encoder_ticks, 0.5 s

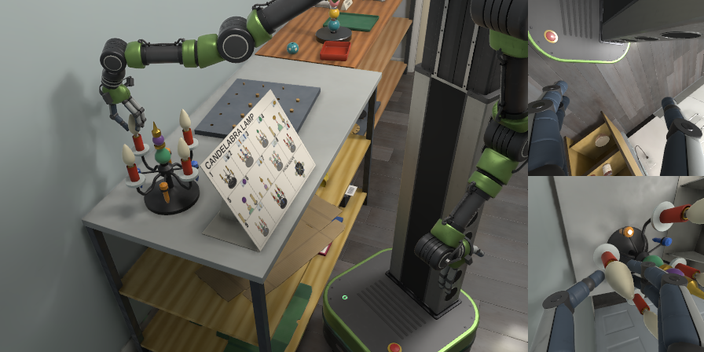R joints 32 54 39 -9 -70 -158, 655 -583 1017, -16 21 -96, -58 77 26, 31, tips 0 -25 145, 12 24 147, -12 24 147. L joints 1 -26 71 -1 -109 -1, 20 221 665, -39 0 -92, -92 0 39, 126, tips 0 75 145, 12 -74 147, -12 -74 147. Torso joints 721. Base. Camera 943 753 1810, -38 -69 -62, -84 53 -7
2412,2660,2493,1945,1254,252,31,0,-25,145,12,24,147,-12,24,147,2060,1758,2859,2038,811,2039,126,0,75,145,12,-74,147,-12,-74,147,721,0,0,2048

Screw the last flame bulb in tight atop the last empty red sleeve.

2407,2688,2437,1767,1024,1010,12,0,-11,140,12,12,143,-12,12,143,2061,1758,2858,2037,811,2038,126,0,75,145,12,-74,147,-12,-74,147,721,0,0,2048
